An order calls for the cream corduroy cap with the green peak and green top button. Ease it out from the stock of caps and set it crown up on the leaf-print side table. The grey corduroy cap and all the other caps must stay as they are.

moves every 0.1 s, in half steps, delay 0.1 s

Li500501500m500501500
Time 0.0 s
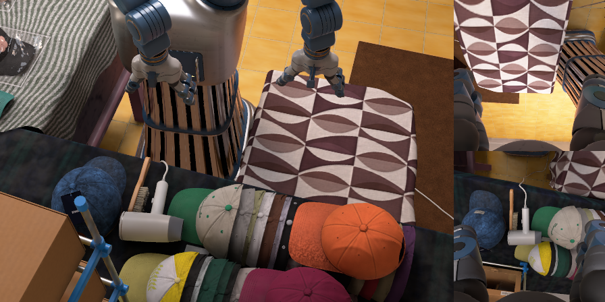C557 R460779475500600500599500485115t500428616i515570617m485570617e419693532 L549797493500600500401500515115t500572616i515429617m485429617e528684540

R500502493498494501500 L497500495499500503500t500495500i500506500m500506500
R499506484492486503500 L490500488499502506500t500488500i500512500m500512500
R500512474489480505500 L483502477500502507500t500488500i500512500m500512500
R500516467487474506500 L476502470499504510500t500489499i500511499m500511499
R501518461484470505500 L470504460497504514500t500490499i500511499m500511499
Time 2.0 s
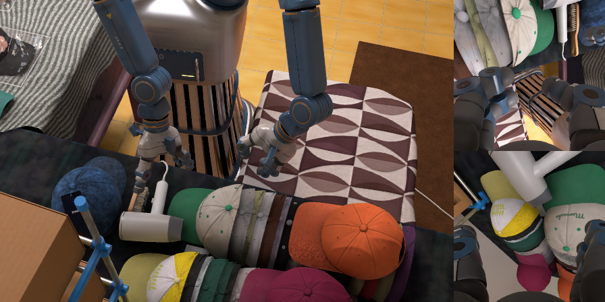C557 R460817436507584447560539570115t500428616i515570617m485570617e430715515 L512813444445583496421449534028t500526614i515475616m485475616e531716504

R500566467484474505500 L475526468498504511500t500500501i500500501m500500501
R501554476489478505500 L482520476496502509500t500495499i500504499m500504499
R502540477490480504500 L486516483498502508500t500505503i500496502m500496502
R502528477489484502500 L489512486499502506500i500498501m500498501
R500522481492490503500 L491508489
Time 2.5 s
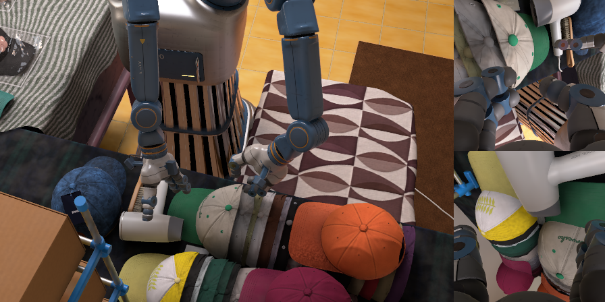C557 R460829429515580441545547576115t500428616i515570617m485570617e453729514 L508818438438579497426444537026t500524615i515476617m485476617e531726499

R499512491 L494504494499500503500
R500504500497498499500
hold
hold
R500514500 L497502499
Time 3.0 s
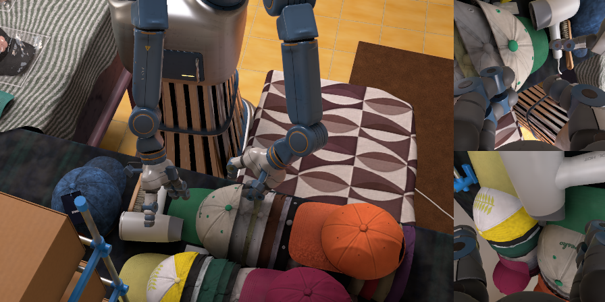C557 R460831428516578440543549576115t500428616i515570617m485570617e456732515 L507819438437578496427443537029t500527616i515475617m485475617e531727499

R500526500 L494506499
R498532501 L493510500
R497532502 L491510501
R494526502 L491510501
R494520502 L493510500
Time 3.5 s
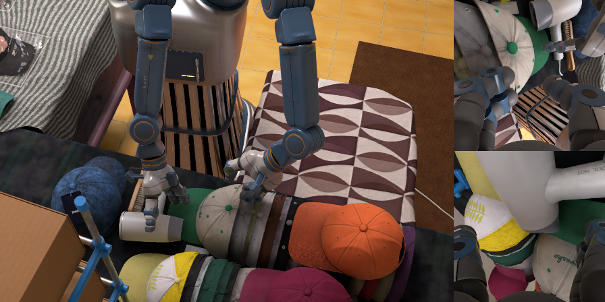C557 R459839428516578440543549576115t500428616i515570617m485570617e458740513 L505822437437578497427443537029t500527616i515475617m485475617e530729498

R492516503 L496508500
R493514504 L497504502
L498502501
hold
hold
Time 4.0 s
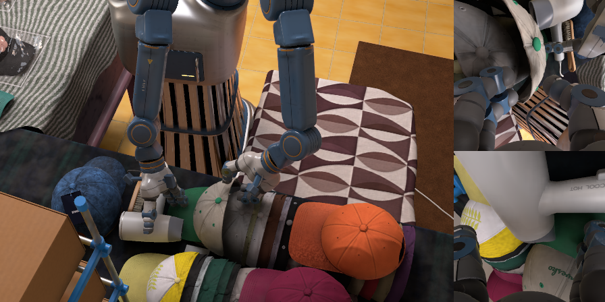C557 R458841429516579440543549576115t500428616i514570618m485570617e458742513 L504823437437578496427443537029t500527616i515475617m485475617e530730497

hold
Ri502501500 L488504503
R500502500 L474508504
L465510505
L465510505
Ri501500499 L468510506
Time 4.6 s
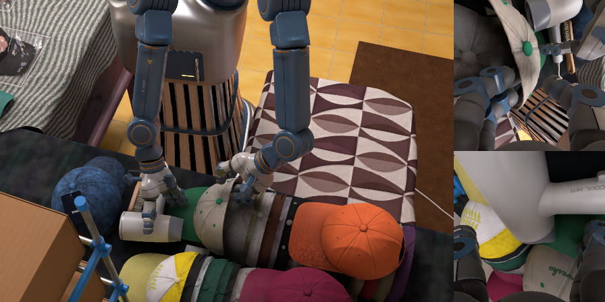C557 R458842429516579440543549576115t500428616i515571618m485570617e458742513 L498825438438578497427443537029t500527616i515475617m485475617e527730497

R503498501 L473508506t500497500i500502501m500502501
R501480502 L485504502502502506500t500495500i500504501m500504501
R498456504 L496500500503504512500t500495500
R492432510i499500500 L503496501504504514500t500495500i500506500m500506500
R486416519 L503496501504504514500t500495500i500506499m500506499
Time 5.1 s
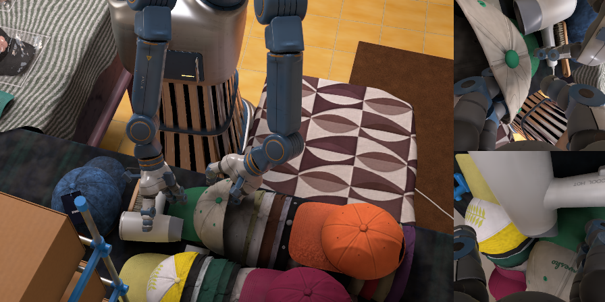C557 R457833430516578440543549576115t500428616i516570617m485570617e457734515 L494826439432573500432437537021t500522616i515478618m485478618e528733496

R473412532 L501496502504504514500t500495500i500507499m500507499
R464416544 L501496502504504514500t500495499i500506499m500506499
R461422551 L503496501503502512500t500494500i500506500m500506500
R459428550 L501498502502502511500t500495500i500507502m500507502
R468446539 L501498502501502509500t500495500i500507502m500507502
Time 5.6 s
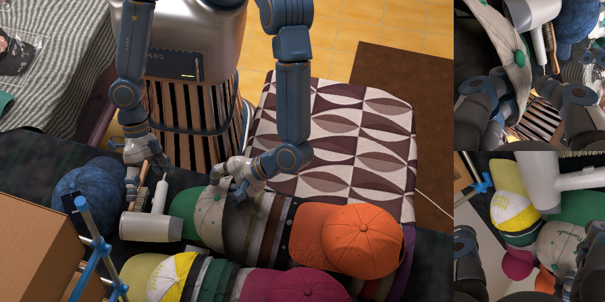C557 R448810441516578440543550576115t500428616i515570617m485570617e453711525 L494826439424565504441428537007t500515616i515485619m485485619e531740495

R478466526 L500498500502502506500t500495500i500508501m500508501
R491482513 L500500500t500495500i500507499m500507499
R498494504 Lt500498498i500503498m500504498
Lt500493495i500507496m500506496
Lt500489491i500511493m500510493
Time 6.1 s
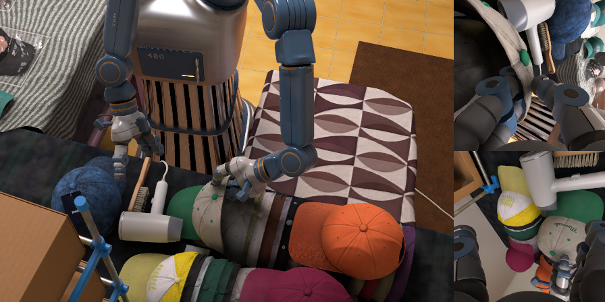C557 R445806445516578440543549576115t500428616i515570617m485570617e450706528 L495826439422563506443426537001t500514617i515489621m485490621e532741495

Lt500486490m500509494
hold
L500500500500506500500t500488492
L502500499500514500500i501511494
L503498498499520498500
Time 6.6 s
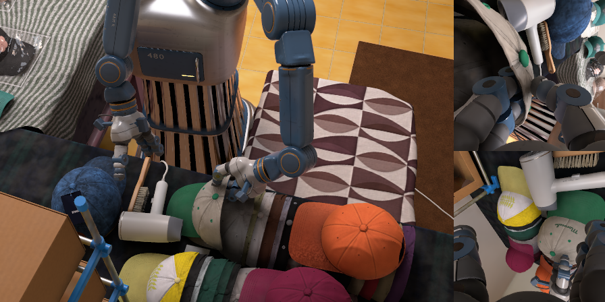C557 R445806445516578440543549576115t500428616i515570617m485570617e450706528 L495826439423563510445426540000t500512615i514489620m485491619e531744494

L504496500499524498500
L506490501500524500500
L508484505501522502500
L510478508499518503500
L511474510499514503500
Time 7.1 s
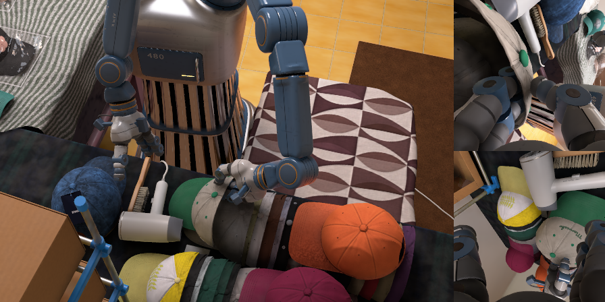C557 R445806445516578440543549576115t500428616i515570617m485570617e450706528 L497823439426563525455427551000t500512615i514489620m485491619e528750492

L511464514503514505500
L515454519504514507500
L518448524504510507500i502511493m499508495
L520444535503504505500
L522446545502494503500
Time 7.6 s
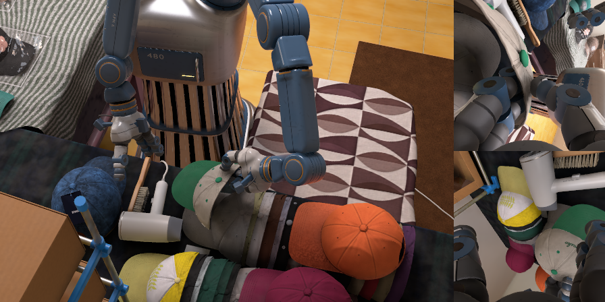C557 R445806445516578440543549576115t500428616i515570617m485570617e450706528 L500812444426559534463423552000t500511615i514490620m485491619e531742494

L524450553501484502500
L521458551500482500500
L514470536500486500500
L508484521
L504494507500498500500
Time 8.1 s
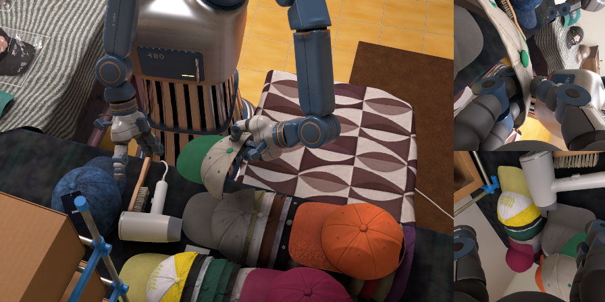C557 R445805445516578440543549576115t500428616i515570617m485570617e450706528 L505801456422558525457423547000t500511615i514490619m485490619e537722503

L501498502
hold
hold
Lt500491494i503511494m498509495
L501500502
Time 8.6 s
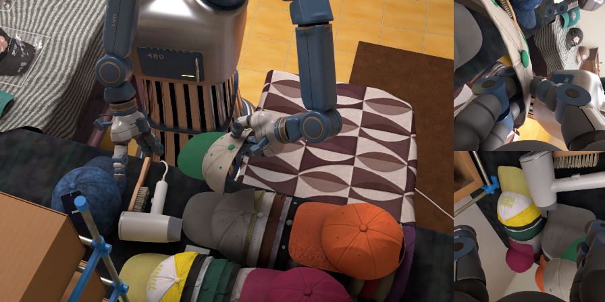C557 R445806445516578440543549576115t500428616i515570617m485570617e450706528 L506801456422558524457423547000t500511614i514490619m485490619e537722504

L512502511500496500500
L524504527501490502500
L541508542501484502500e524474527
L555512557501480502500e532472534
L565514568499476503500
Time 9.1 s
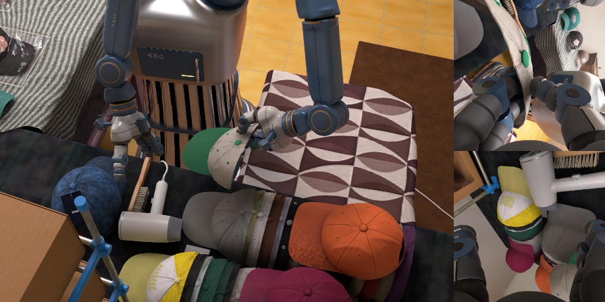C557 R445806445516578440543549576115t500428616i515570617m485570617e450706528 L513802463420558517453422543000t500511615i514490619m485490619e543717509

L571518573500472504500
L573522574500472504500
L572526572500472504500
L571530571500472504500
L570534569502472503500
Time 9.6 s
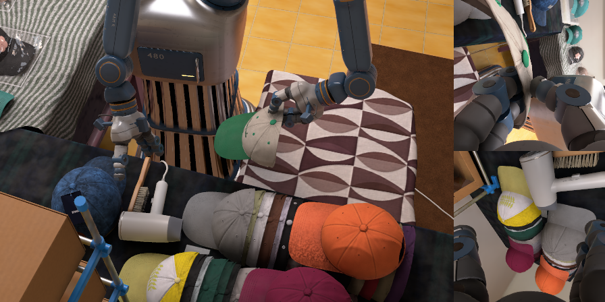C557 R445806445516578440543549576115t500428616i515570617m485570617e450706528 L535810485416554493446420528000t500511615i514490619m485491619e556714521

L571540566501470502500i504511493m497509495
L570546565499470503500
L569550563500470504500
L568554558500470504500
L566558555500470504500
